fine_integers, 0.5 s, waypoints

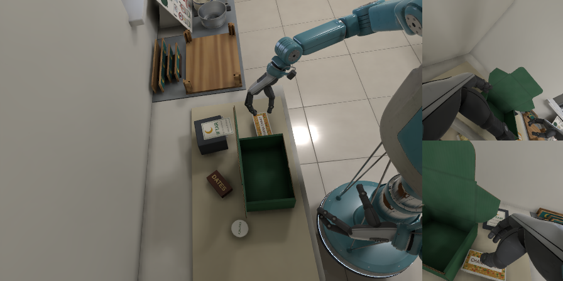R 385 -406 153, 10 47 -88, 93 -37 -9, 36, tips 15 22 124, 21 73 126, 4 73 125. L 341 -4 228, 9 -99 -9, -97 -11 24, 96, tips 15 12 123, 21 -106 124, 4 -106 125. Base. Camera 627 148 1001, -3 -52 -85, -93 33 -16
38491,-40596,15302,-22923,-15230,-5033,3590,1467,2178,12445,2147,7254,12553,427,7280,12522,34143,-439,22808,14463,-10312,10599,9600,1514,1192,12311,2123,-10561,12426,407,-10614,12531,0,0,0

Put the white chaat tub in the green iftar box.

38186,-40825,9686,-21456,-17213,-4691,5079,1496,1368,12448,2139,7947,12557,422,8059,12530,34147,-448,22810,14462,-10312,10600,9600,1514,1192,12311,2123,-10560,12426,407,-10613,12531,-1,0,0
